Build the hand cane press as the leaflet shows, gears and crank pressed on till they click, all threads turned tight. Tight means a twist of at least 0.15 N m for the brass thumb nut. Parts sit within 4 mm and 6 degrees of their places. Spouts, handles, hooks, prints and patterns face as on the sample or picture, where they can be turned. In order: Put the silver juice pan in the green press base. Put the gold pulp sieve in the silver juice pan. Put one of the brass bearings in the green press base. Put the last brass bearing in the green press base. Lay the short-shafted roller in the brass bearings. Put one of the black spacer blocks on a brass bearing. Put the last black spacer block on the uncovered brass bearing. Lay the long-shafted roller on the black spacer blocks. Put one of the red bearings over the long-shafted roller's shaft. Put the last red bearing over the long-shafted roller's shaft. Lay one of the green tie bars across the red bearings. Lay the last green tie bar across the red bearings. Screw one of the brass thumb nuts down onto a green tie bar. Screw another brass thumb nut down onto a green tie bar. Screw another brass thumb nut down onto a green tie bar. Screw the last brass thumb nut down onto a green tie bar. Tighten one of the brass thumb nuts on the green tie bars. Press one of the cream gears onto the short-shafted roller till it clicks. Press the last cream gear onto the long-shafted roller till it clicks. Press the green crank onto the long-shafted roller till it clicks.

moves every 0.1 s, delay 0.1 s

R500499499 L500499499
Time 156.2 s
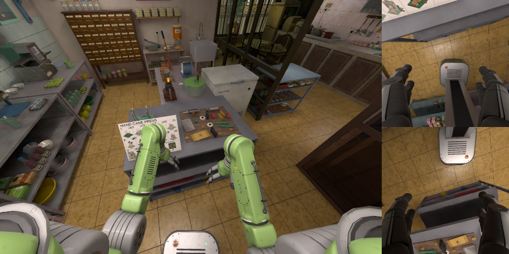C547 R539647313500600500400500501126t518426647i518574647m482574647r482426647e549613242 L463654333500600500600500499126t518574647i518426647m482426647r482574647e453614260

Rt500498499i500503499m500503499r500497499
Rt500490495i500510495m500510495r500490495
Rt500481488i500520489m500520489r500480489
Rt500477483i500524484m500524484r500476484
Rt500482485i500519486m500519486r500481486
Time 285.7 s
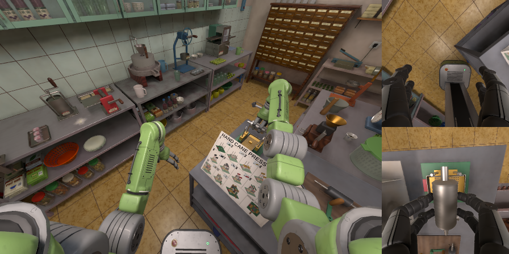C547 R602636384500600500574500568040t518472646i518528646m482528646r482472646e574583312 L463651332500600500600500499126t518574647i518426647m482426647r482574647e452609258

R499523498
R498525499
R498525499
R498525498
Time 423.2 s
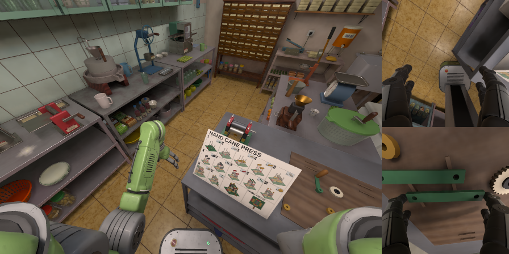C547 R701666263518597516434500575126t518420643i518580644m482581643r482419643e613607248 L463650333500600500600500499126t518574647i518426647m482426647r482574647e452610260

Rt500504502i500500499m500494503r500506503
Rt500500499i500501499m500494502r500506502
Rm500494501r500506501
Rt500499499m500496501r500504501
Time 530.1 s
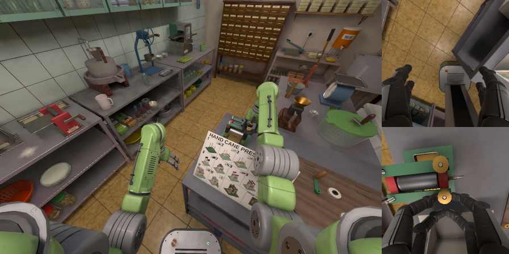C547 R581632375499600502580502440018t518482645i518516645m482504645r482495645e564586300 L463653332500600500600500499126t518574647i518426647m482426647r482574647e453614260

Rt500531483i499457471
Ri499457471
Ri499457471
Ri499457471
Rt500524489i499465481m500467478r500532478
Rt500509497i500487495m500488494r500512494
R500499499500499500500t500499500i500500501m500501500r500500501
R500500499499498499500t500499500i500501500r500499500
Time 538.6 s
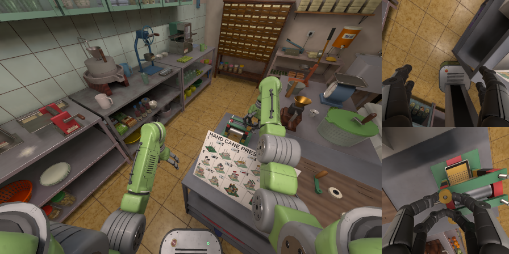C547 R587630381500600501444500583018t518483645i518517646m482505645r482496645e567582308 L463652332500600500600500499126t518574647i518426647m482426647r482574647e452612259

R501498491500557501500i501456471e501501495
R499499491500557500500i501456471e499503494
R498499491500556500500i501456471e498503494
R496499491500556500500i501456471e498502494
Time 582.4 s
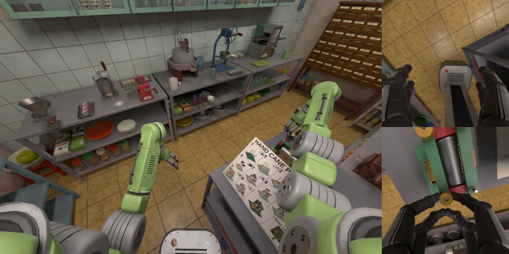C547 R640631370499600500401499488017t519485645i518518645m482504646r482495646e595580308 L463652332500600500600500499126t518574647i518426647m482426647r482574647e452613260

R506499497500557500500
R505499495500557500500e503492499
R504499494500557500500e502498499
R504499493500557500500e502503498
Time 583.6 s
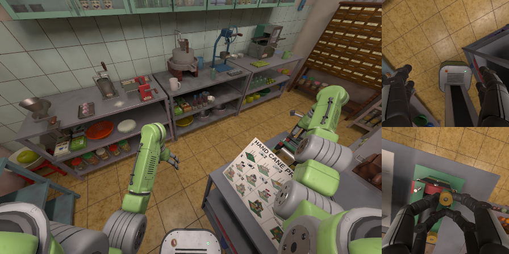C547 R642632363500600501569500572017t519485645i518518645m482504646r482495646e595579302 L463653332500600500600500499126t518574647i518426647m482426647r482574647e453614260

R493499496499557500500e496505499
R492499498499557500500e496502500
R492499499500558501500e496501500
R492499500500557501500e497501501
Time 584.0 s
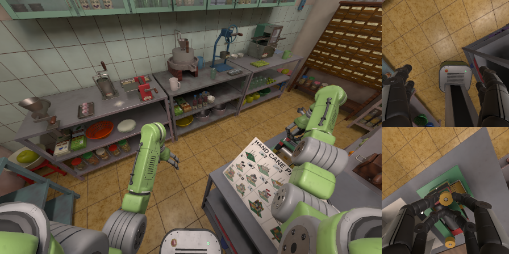C547 R639631363500600501599500485017t519485645i518518645m482504646r482495646e593581301 L463653332500600500600500499126t518574647i518426647m482426647r482574647e453614260

R493499502500555500500e497498503
R494499502499550500500e498498504
R495499502500540500500
R497499501500529500500
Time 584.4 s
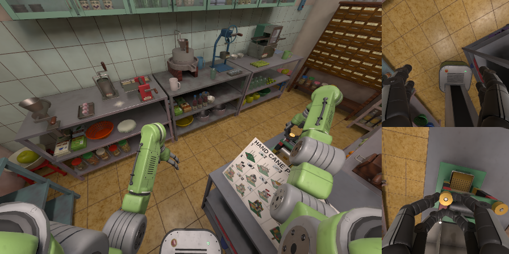C547 R637632364500600501566501425017t519485645i518518645m482504646r482495646e592581302 L463653332500600500600500499126t518574647i518426647m482426647r482574647e452614259

R498499500500516500500
hold
hold
Rt500524487i501465481m500465475r500534476
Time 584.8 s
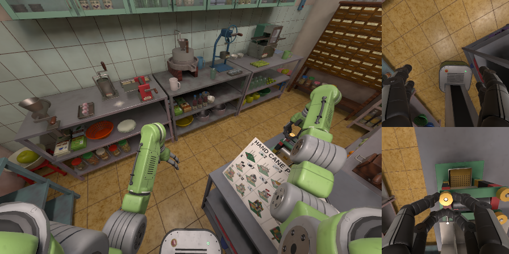C547 R636632365500600501543501410017t519485645i518518645m482504646r482495646e591579302 L463653332500600500600500499126t518574647i518426647m482426647r482574647e452614259

R499499498500499500500t500509497i500487496m500487494r500513494
R499499498500498500500t500499500i500500501m500501500r500499500
R499499498500495500500t500499500i500501500
R500500497500488500500t500499499i500501499m500501499r500499499
R501500497500478500500t500499499i500502499m500501499r500499499
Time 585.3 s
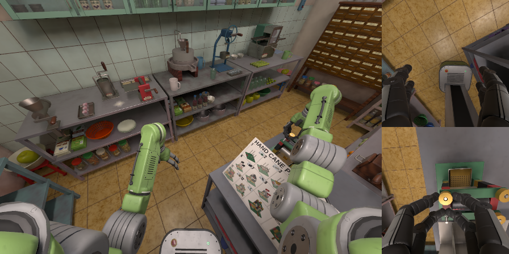C547 R636632365500600500546500411022t519482646i518520646m482507647r482493646e592579302 L463653332500600500600500499126t518574647i518426647m482426647r482574647e453614260

R503498498500466500500t500496500i500505500m500506500r500494500e503507503
R505497499500456499500t500489501i500509501m500516501r500484501
R505497502500449499500t499491501i500507501m500517501r500484501
R504496504500446500500t499496501i500503501m500512500
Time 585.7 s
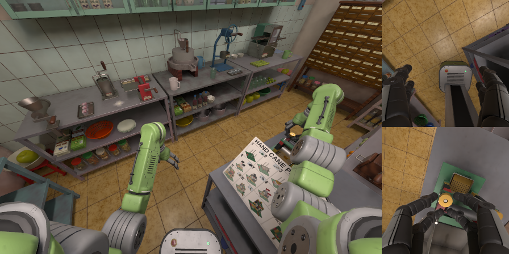C547 R638631364500600500576500435029t519479646i518523646m482510646r482489646e593581303 L463652332500600500600500499126t518574647i518426647m482426647r482574647e452613260

R502498503500444500500t500502500i500499500
R501498501501444500500i500497500
R499499500500444500500t500502500r500499500
R499499499500444499500
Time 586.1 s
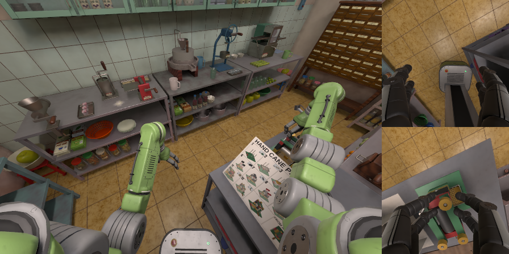C547 R640630366500600500598500520037t519474646i518527646m482525647r482475647e594582305 L463652332500600500600500499126t518574647i518426647m482426647r482574647e452613260

R498498499500444500500
R498499498500445500500
R499498499500445500500
R499500499500444500500
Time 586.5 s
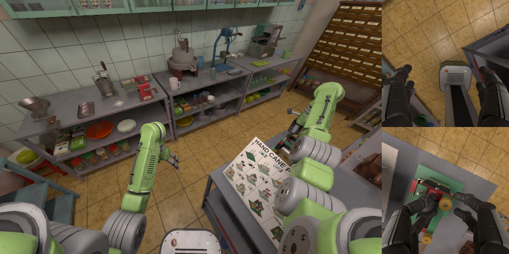C547 R640630366500600500551500586035t518475647i518525646m482525647r482475647e595585305 L463652332500600500600500499126t518574647i518426647m482426647r482574647e452613260

R499498499500444500500
R498499498500444500500
R498498498500444500500
R499499498500445500500
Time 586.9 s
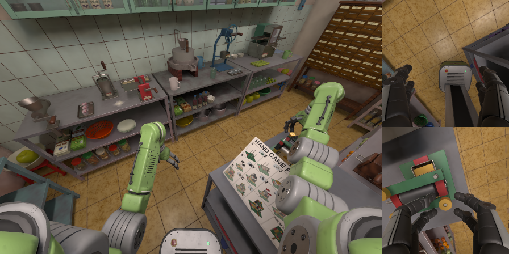C547 R640630366500600500480500598035t518475647i518525646m482525647r482475647e595587306 L463652332500600500600500499126t518574647i518426647m482426647r482574647e452613260

R499499499500445500500
R499499499501444500500
R498498499501444499500
R498499498500444499500
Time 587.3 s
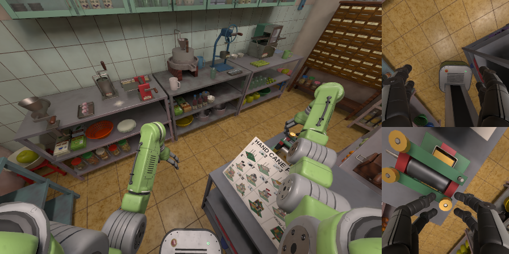C547 R640630366499600500409499542035t518475647i518525646m482525647r482475647e596589306 L463652332500600500600500499126t518574647i518426647m482426647r482574647e452613260

R498499498500444500500
R499498499500444500500
R498498499500444499500
R496499500500445499500
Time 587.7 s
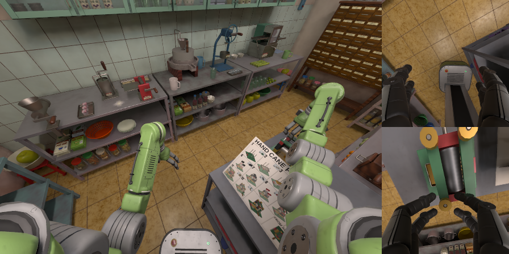C547 R640630366500600500408500461035t518475647i518525646m482525647r482475647e596590306 L463652332500600500600500499126t518574647i518426647m482426647r482574647e452613260

R493499500500445500500
R491498500500445500500
R490499497500447500500
R491499495500451500500
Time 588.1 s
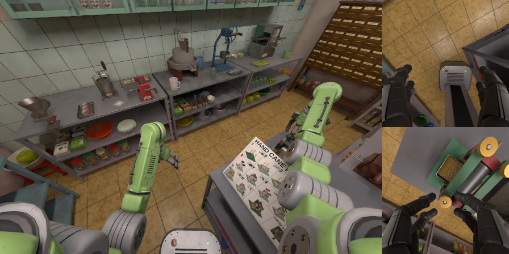C547 R638630367500600500466500406035t518475647i518525646m482525647r482475647e595592307 L463652332500600500600500499126t518574647i518426647m482426647r482574647e452613260

R494498494500461500500
R496498494500472500500
R498499495500485500500
hold
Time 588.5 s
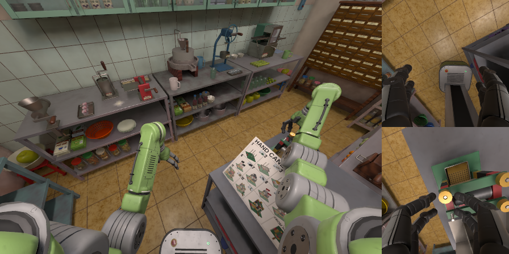C547 R635630365500600500521500402035t518475647i518525646m482525647r482475647e594595306 L463652332500600500600500499126t518574647i518426647m482426647r482574647e452613260

hold
hold
hold
hold
R498497498
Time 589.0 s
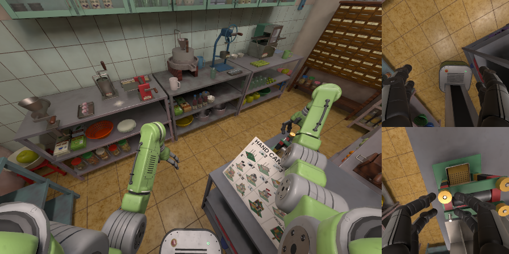C547 R635630365500600500529500404035t518475647i518525646m482525647r482475647e594595306 L463652332500600500600500499126t518574647i518426647m482426647r482574647e452613260

hold
hold
hold
R498499499t500503500i500498500m500497500r500503500
Rt500505500i500495500m500495500r500505500
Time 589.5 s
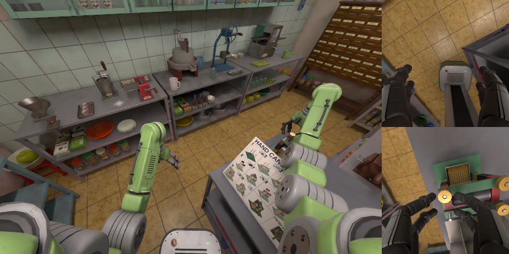C547 R635630365500600500529500404035t518475647i518525646m482525647r482475647e594595306 L463652332500600500600500499126t518574647i518426647m482426647r482574647e452613260

Rt500505500m500495500r500505500
Rt500505500i500495500m500495500r500506500
Rt500505500i500495500m500495500r500506500
Rt500501500i500495500m500495500r500506500
